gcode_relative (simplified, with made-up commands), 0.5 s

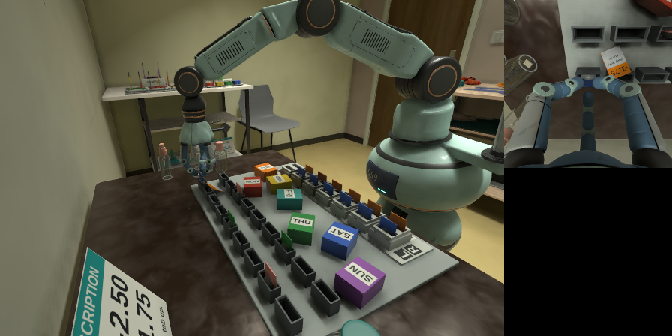R 631 -53 72, 0 0 -100, 28 96 0, 17, tips 0 -17 146, 14 8 146, -14 9 147. Base. Camera 607 656 376, -17 -90 -40, -98 19 -3

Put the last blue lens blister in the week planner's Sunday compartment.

G91 G1 X-0.5 Y0.2 Z-6.5 A0.0 B0.0 C0.0 S1.8
M100 (thumb) 0.0 7.1 0.1
M100 (index) -6.0 -3.1 0.2
M100 (middle) 6.7 -4.0 0.3
